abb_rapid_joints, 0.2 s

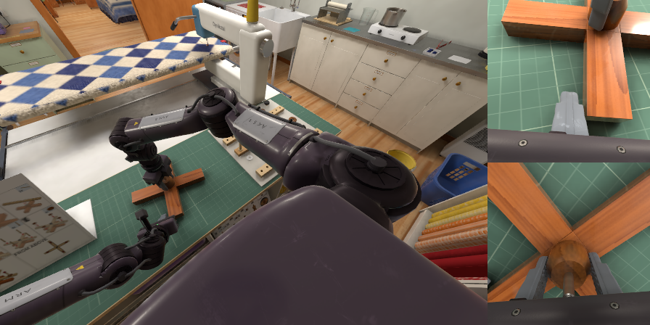R joints 83 5 -105 53 -73 4 101, 574 -51 49, 0 -1 -100, 62 -78 0, 49. L joints 80 30 -131 112 -5 -56 -63, 462 37 20, 67 -24 -71, -33 -94 0, 0. Torso joints 776. Base. Head -44 54. Camera 109 -50 658, 42 -41 -81, -69 -72 0
T_ROB_R: MoveAbsJ [83.2,5.4,-105.5,52.8,-73.4,4.0,100.5], vmax, fine, tool0;
T_ROB_R: g_MoveTo 48.9;
T_ROB_L: MoveAbsJ [80.1,30.4,-130.7,112.0,-5.0,-55.5,-63.4], vmax, fine, tool0;
T_ROB_L: g_MoveTo 0.0;
Set_torso [776.3];
Set_base [0.0,0.0,0.0];
Set_head [-43.8,54.1];

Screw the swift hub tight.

T_ROB_R: MoveAbsJ [82.1,5.6,-103.5,52.4,-73.9,1.9,127.7], vmax, fine, tool0;
T_ROB_R: g_MoveTo 39.2;
T_ROB_L: MoveAbsJ [80.1,30.4,-130.6,112.0,-5.1,-55.5,-63.3], vmax, fine, tool0;
Set_base [0.0,-0.1,0.0];
